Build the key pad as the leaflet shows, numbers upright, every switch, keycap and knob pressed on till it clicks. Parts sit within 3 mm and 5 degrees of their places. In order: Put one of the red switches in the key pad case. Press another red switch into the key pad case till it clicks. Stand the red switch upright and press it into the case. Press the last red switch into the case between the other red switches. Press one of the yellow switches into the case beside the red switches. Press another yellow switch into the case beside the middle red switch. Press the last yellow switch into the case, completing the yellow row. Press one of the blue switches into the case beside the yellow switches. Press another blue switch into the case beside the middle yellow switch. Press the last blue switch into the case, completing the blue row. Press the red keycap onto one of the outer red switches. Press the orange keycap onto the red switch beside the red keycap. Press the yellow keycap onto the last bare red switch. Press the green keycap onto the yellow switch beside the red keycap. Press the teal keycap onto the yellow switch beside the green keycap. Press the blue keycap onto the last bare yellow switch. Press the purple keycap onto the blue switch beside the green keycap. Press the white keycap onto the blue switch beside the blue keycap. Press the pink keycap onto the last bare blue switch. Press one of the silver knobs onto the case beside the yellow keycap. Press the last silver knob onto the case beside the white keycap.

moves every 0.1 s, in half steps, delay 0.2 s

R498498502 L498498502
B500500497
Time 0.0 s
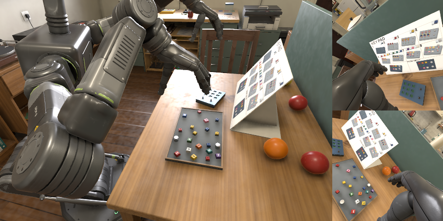C536 R506567367500600500598500517096t515488623i521606624m504606625r487607622l472604602e456556298 L535559455500600500402500483096t515512623i521394624m504394625r487393622l472396602e468542511

B500500488
B500500474
B500500461
B500500450
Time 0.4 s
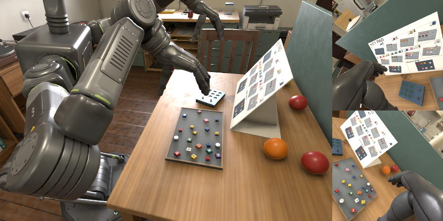C536 R504567363500600500599500514096t515488623i521606624m504606625r487607622l472604602e452556296 L536559450500600500401500486096t515512623i521394624m504394625r487393622l472396602e472542508

B500500441
B500500432
B500500426
B500500422
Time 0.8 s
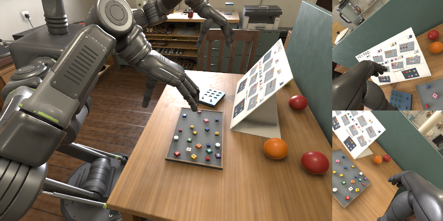C536 R492567345500600500600500497096t515488623i521606624m504606625r487607622l472604602e430556288 L539559426500600500400500503096t515512623i521394624m504394625r487393622l472396602e485542494

B500500419
B500500420
B500500423
B500500428
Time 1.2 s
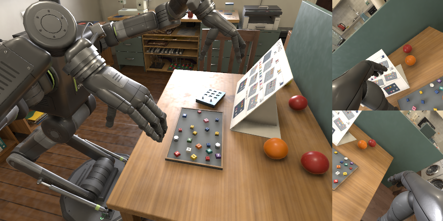C536 R473567325500600500597500475096t515488623i521606624m504606625r487607622l472604602e399556283 L536559392500600500403500525096t515512623i521394624m504394625r487393622l472396602e499542471

B500500436
L498498504 B500500444
B500500456
B500500467
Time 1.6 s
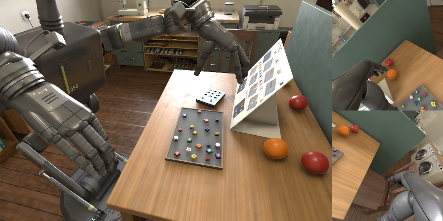C536 R453567311500600500590500457096t515488623i521606624m504606625r487607622l472604602e372556284 L528559366500600500410500543096t515512623i521394624m504394625r487393622l472396602e506542450

B500500480
hold
hold
hold
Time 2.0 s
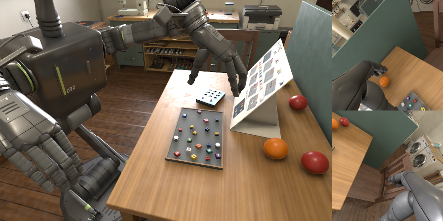C536 R445567307500600500587500451096t515488623i521606624m504606625r487607622l472604602e363556286 L524559357500600500413500549096t515512623i521394624m504394625r487393622l472396602e508542442

hold
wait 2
Li499500500m500510500r500504501
Li497500500m500534493r500524499l501512505
Li495500500m501555471r501558481l504543504
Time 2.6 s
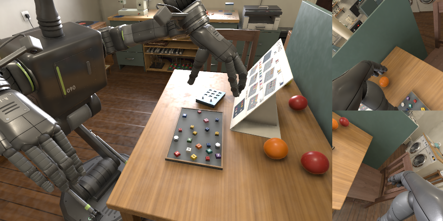C536 R445567307500600500587500451096t515488623i521606624m504606625r487607622l472604602e363556286 L524559357500600500413500549096t515512623i521394624m504396625r488394622l472396602e508542442

Li495500500m502550457r502560455l507563481
Lm502528461r503539449l506551456
Lm501508479l503523456
Lm500502492r501501488l500502475
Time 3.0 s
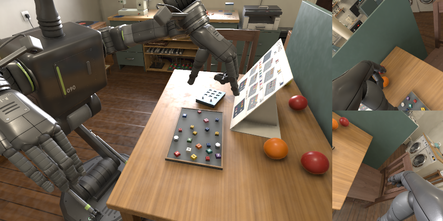C536 R445567307500600500587500451096t515488623i521606624m504606625r487607622l472604602e363556286 L524559357500600500413500549072t515512623i515395624m506455585r489459582l478459586e508542442

Lm500500495r500500497l500499494
Lr500499496l500499497
hold
Lr500500498
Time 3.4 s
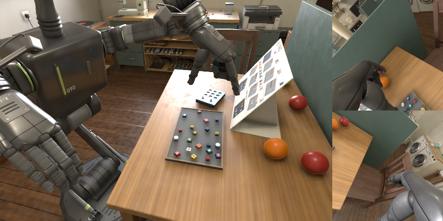C536 R445567307500600500587500451096t515488623i521606624m504606625r487607622l472604602e363556286 L524559357500600500413500549072t515512623i515395624m506456575r490460568l478461562e508542442

L500500504t500498501i500508502
L500514504500498500500t500493502i500513502
L502532506500494500500t500488501i500516501
L502546506500492500500t500487501i500512500
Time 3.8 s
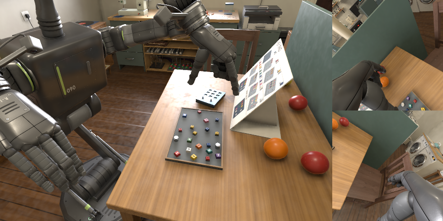C536 R445567307500600500587500451096t515488623i521606624m504606625r487607622l472604602e363556286 L524560357500600500413500549066t515510624i515402625m506456575r490460566l478461560e508542443

L503550508500490500500t500490500i500510500
L503550508500492500500i500512500
L503550508500490500500t500497498i500512500
L502550506500492500500t500492500i500511500
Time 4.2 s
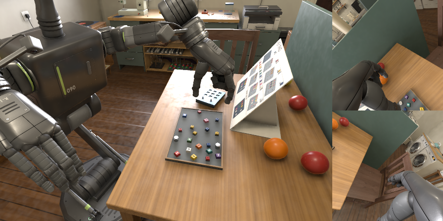C536 R445567307500600500587500451096t515488623i521606624m504606625r487607622l472604602e363556286 L524570358500600500410500544045t515496625i515417626m506456575r490460566l478461560e509548444

L502552506500492500500t500489500i500512500
L502550506500492500500t500489500i500505500
L502550506500490500500t500490500i500506500e502522506
L502550506498490500500t500490500i500504500e502520504
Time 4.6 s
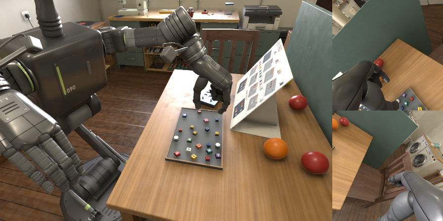C536 R445567307500600500587500451096t515488623i521606624m504606625r487607622l472604602e363556286 L525580359500600501408500539028t515486625i515431626m506456575r490460566l478461560e510553444

L503552508498490500500t500489500
L503552508500492500500t500497499i500505499
L503550508500492500500t501488497i502514496m500500498r500499498l501500498
L502550506500492498500t500496500i499500500m500500499r500499500l501500500
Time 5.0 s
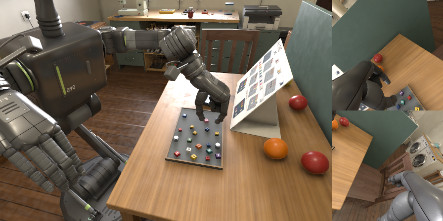C536 R445567307500600500587500451096t515488623i521606624m504606625r487607622l472604602e363556286 L526590359500600500405500533015t515475625i515435626m506456575r490460566l478461560e511558446

L502550506500490500500t500492499i500505499m500500499r500500499l500500499
L504550506500490500500t499504501i498492502m500500501r500500501l500500501
L505550508500490500500t499502501i499495501
L505550508500492500500
